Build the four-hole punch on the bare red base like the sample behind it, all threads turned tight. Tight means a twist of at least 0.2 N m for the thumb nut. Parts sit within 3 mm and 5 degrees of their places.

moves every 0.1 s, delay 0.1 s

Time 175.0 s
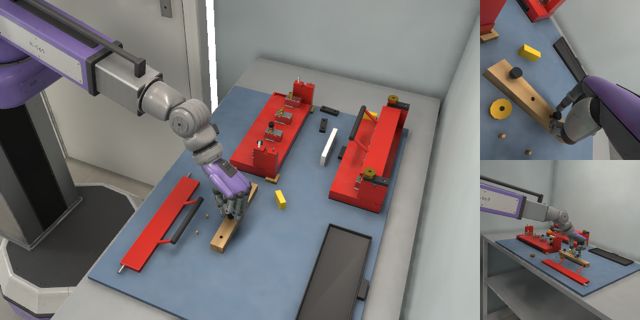C544 R496692406487595473590500457001t515535622i515566623m506537587r492531578l482532571e455637440

Rt500503500i500499500
Rt500503500i500498500
Rt500503500
Rt500501499i500499500
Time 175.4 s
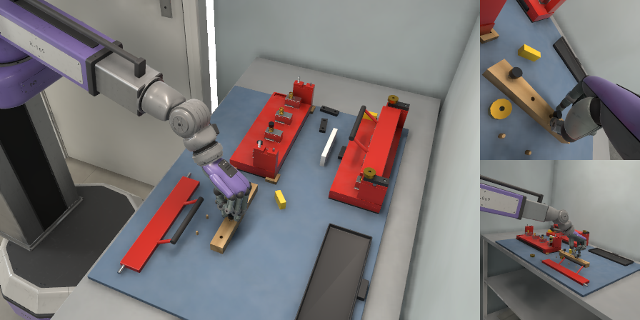C544 R496692406487595473590500457000t515538622i515566623m506537587r492531578l482532571e455637440

Rt501505497i501495499m500499497r500499497l500500498
Rt501508497i501492499m500498496r500499496l501499496
Rm500498496r500499496l502499496
Rm500498496r500499496l502500496
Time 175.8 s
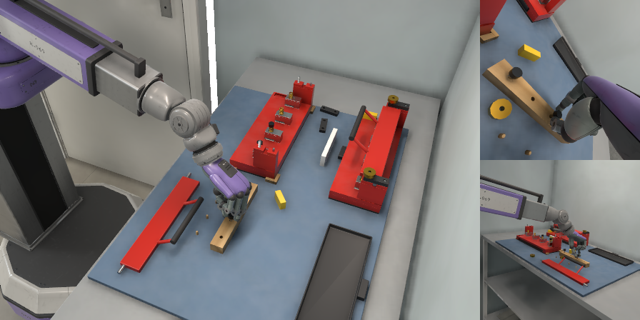C544 R496692406487595473590500457000t515539621i515565623m506535584r492531576l482531568e455637440

Rt501509497i501492498m500498496r500499496l502500496
R499497500m500498496r500499496l501499496
R499493500m500499496r500499496l501499496
R499486500m500499496r500499496l500499496
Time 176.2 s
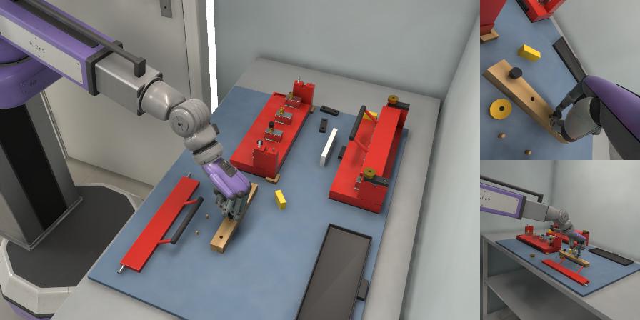C544 R496691406487595473590500457000t515539622i515564622m506533580r492529572l484531562e455637441

R499478500m500499496r500499496
R501472504i501492499m500499496r500499496l500500498
R504470510m500499496r500499496l500501498
R508470521m501499496r500500496
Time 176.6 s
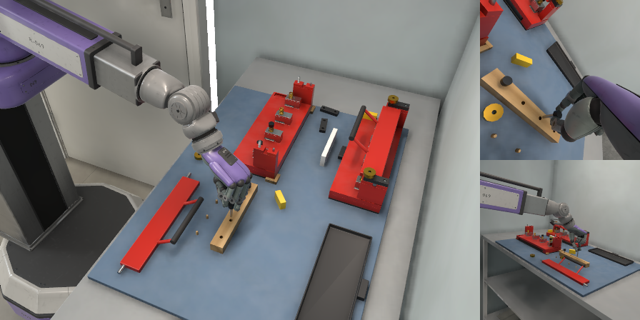C544 R496682407487596473590500457000t515539621i515565623m506533576r492528568l483530558e454631441

R512470533500500499500m501499496
R515470543
R517470548m500500497r500501498
R518472549
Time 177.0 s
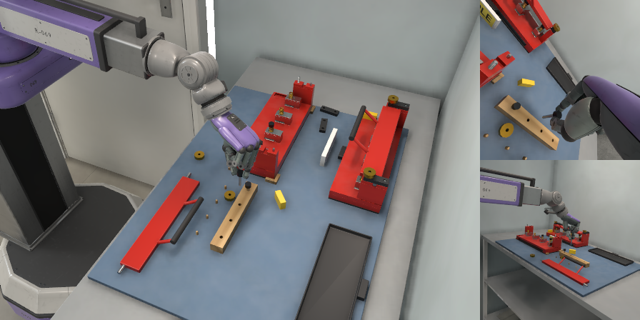C544 R502670421488596473590499457000t515539622i516564622m507532572r492528565l483531557e458621452

R519475549500499499500
R520481551
R520489552500499499500
R520495554
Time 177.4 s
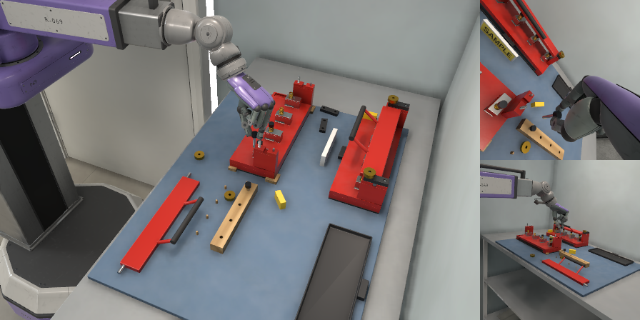C544 R510661442489595472591498458000t515539622i516564622m507532570r492529564l483531557e463613469

R520498554500499499500
R520499554
R520500554
R520504553500499499500
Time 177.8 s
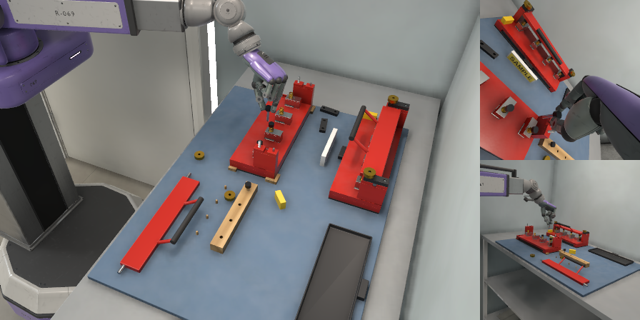C544 R518660465490595472591497459000t515539622i516564622m507532570r492529564l483531557e470612487

R520511552
R517518547
R515523542
R511520531
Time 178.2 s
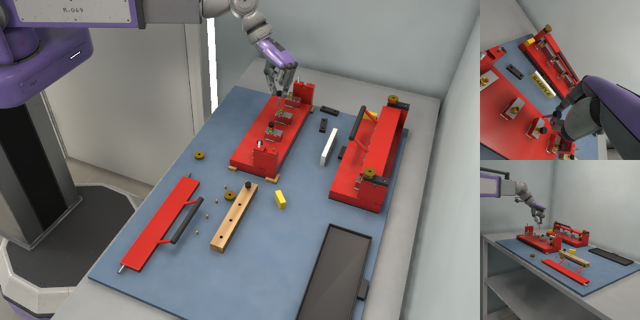C544 R526666486491595471591497459000t515539622i516564622m507532570r492529564l483531557e478616505

R506515518
R502508507
hold
hold
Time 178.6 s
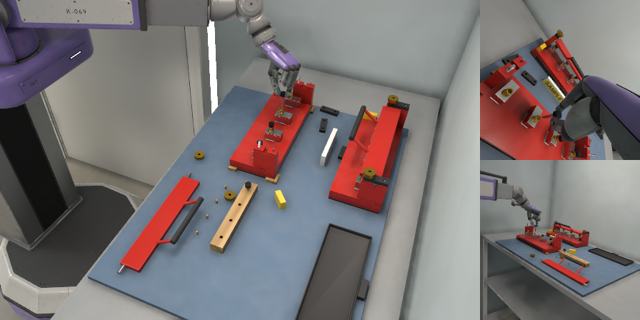C544 R529672493491595471591497459000t515539622i516564622m507532570r492529564l483531557e481622512

hold
R499501499
R499503499
R499506499
R498507499
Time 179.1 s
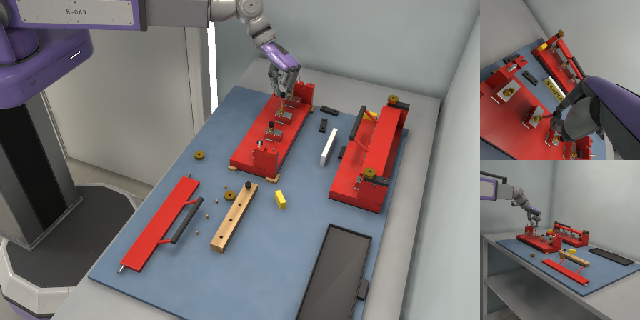C544 R529672493491595472591497460000t515539622i516564622m507532570r492529564l483531557e481623512

R498505499
hold
hold
hold
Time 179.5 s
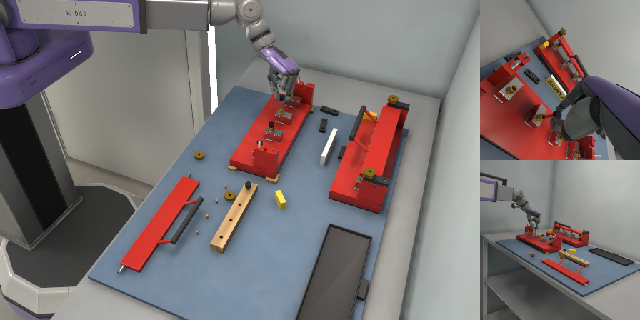C544 R529675493491595472591497460000t515539622i516564622m507532570r492529564l483531557e481625512

hold
R500500500501499499500
R500502500
R499506500
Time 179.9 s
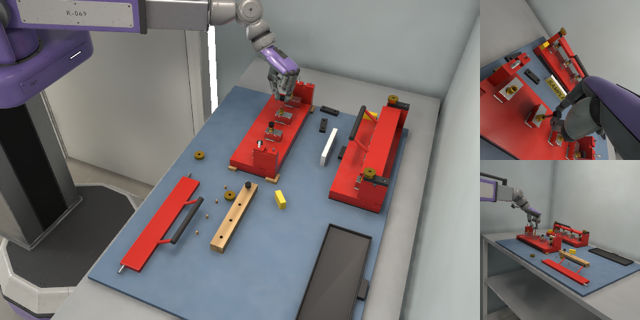C544 R529675493491596472592496460000t515539622i516564622m507532570r492529564l483531557e481625512

R499509500
R499509500
R499507500
R499503499
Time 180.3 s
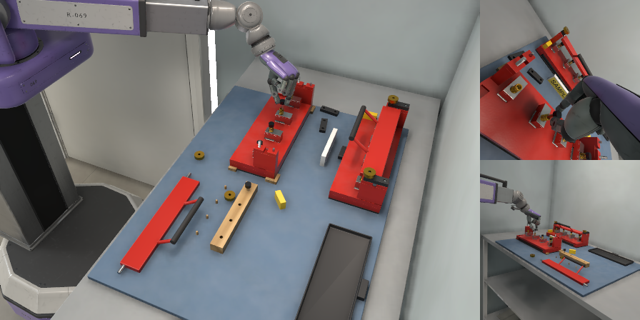C544 R529679493492596472592496460000t515539622i516564622m507532570r492529564l483531557e481628512

hold
hold
R499499500
hold
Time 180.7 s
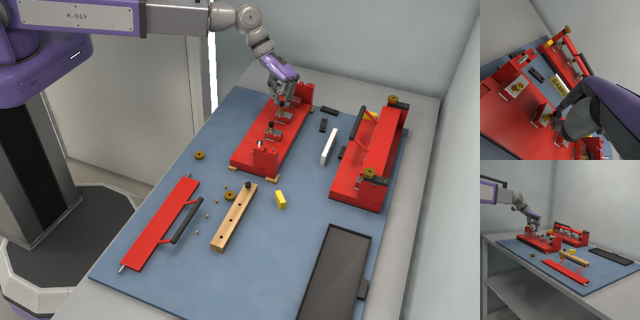C544 R529680493492596472592496460000t515539622i516564622m507532570r492529564l483531557e481629512

R499500500
R499502499
R499504499
R499506500
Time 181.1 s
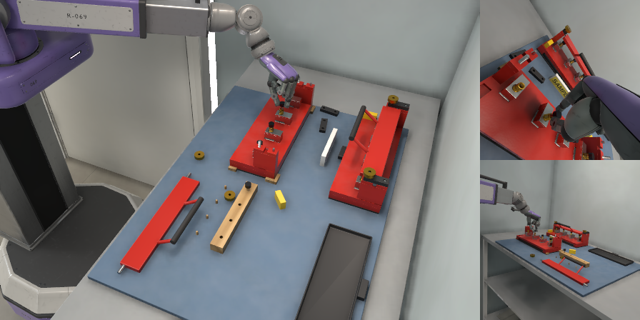C544 R529680493492596472592496460000t515539622i516564622m507532570r492529564l483531557e481629512

R499506500
hold
hold
hold
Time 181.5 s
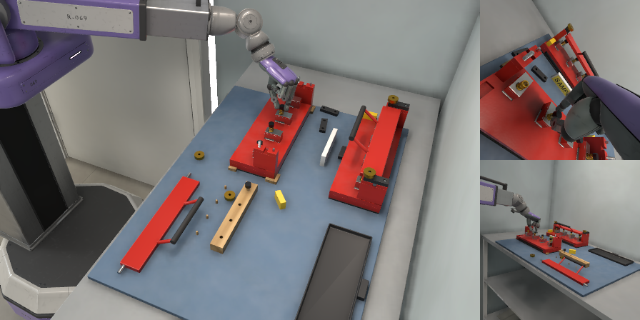C544 R529683493492596472592496460000t515539622i516564622m507532570r492529564l483531557e481631512

Rt502507498i501495499
Rt500502500i500498500
Rt500499500i499500500r500500499
Ri500501500r500500499
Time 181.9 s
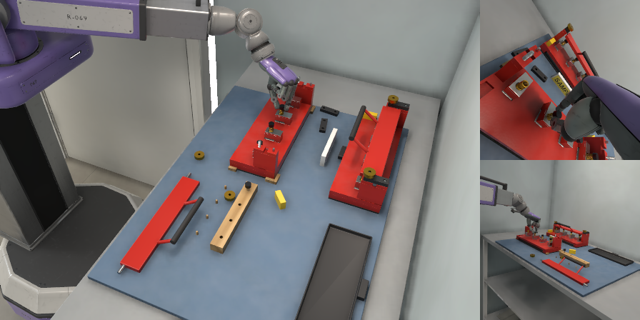C544 R529683493492596472592496460000t515538622i516565623m507532570r492529564l483531557e481631512

Rt500499499r499500500
R499498499i500501500r499500500
R499493499t500497500i499503500r500500499
R499488499t500491500i499506500m500500504r500500503l500500504
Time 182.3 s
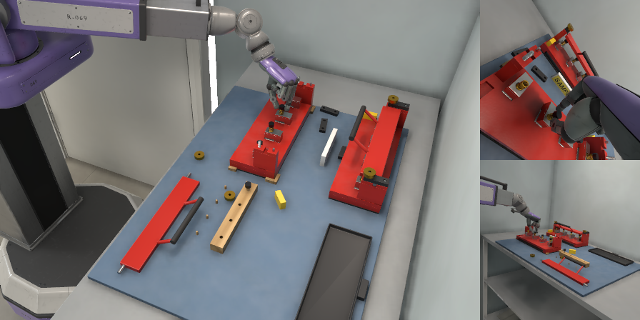C544 R529682493492596472592496460000t515537622i515566623m507532570r492529565l483531557e481631512

R498485500t500489500i500507500m500501507r500501507l500500505
R499485500t500491500i500504500m499500509r500501505l500501509
R499490500i500501500m499503510r500500503l500501506
Ri500498500r499501503l500500503
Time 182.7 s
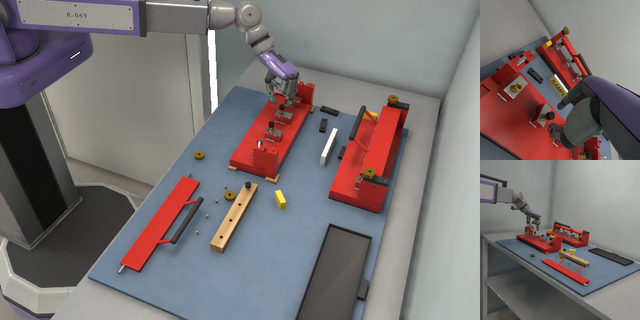C544 R529677493492596472592496460010t515527622i515572623m507532577r492529571l483531562e481627512

Rm500503505r499501503l500500502
R499499499m500501503r499501503l500501502
Rm500501503r500501503l500501502
R499497498t501503500i500499500r500501503l500501505
